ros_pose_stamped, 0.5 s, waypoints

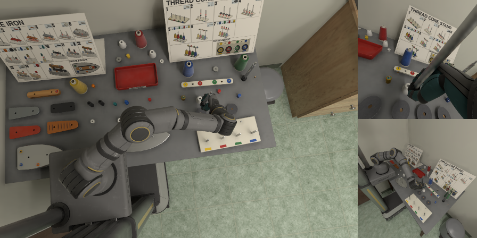R 294 -456 115, 13 35 -93, 93 -36 0, 18, tips 12 24 104, 18 55 105, 3 55 105. Base. Camera 48 -311 1095, 19 -3 -98, -15 -99 0
pose: {position: {x: 0.2936, y: -0.4561, z: 0.1153}, orientation: {x: -0.808, y: -0.558, z: -0.156, w: 0.107}}
gripper: {position: 0.0180}
thumb: {thumb_x: 0.0125, thumb_y: 0.0241, thumb_z: 0.1040}
index: {index_x: 0.0176, index_y: 0.0546, index_z: 0.1048}
middle: {middle_x: 0.0030, middle_y: 0.0547, middle_z: 0.1045}
base: {forward: 0.0000, left: 0.0000, turn_left: 0.000}

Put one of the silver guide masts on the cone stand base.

pose: {position: {x: 0.2032, y: -0.4876, z: 0.0612}, orientation: {x: -0.796, y: -0.575, z: -0.155, w: 0.111}}
gripper: {position: 0.0035}
thumb: {thumb_x: 0.0142, thumb_y: 0.0410, thumb_z: 0.0988}
index: {index_x: 0.0170, index_y: 0.0426, index_z: 0.1010}
middle: {middle_x: 0.0034, middle_y: 0.0498, middle_z: 0.1027}
base: {forward: 0.0001, left: 0.0001, turn_left: 0.000}
